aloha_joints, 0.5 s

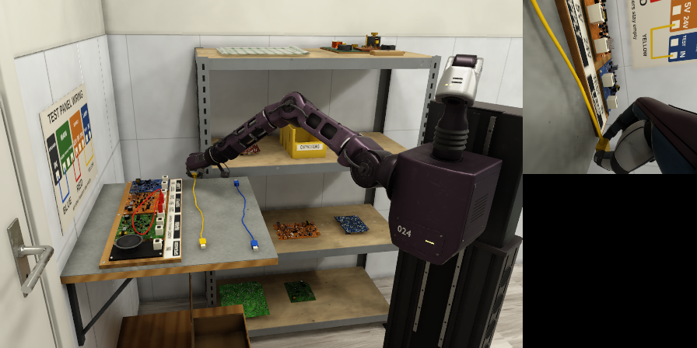R joints 13 113 -71 72 16 -11 82, 223 -793 899, -21 -61 -76, 87 -47 14, 8, tips 12 23 104, 13 48 105, 6 38 53, -9 36 48, -18 35 44. Torso joints 569. Base. Camera 893 361 1434, -60 -71 -37, -76 65 2
[0.224, 1.972, -1.241, 1.251, 0.282, -0.186, 1.434, 0.09, 0.012, 0.023, 0.104, 0.013, 0.048, 0.105, 0.006, 0.038, 0.053, -0.009, 0.036, 0.048, -0.018, 0.035, 0.044, 0.569, 0.000, 0.000, 0.000]

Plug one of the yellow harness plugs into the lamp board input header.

[0.500, 2.034, -1.354, 1.335, 0.448, -0.313, 1.702, 0.00, 0.013, 0.029, 0.103, 0.014, 0.043, 0.103, 0.005, 0.038, 0.055, -0.009, 0.035, 0.049, -0.018, 0.035, 0.045, 0.570, 0.000, 0.000, 0.000]
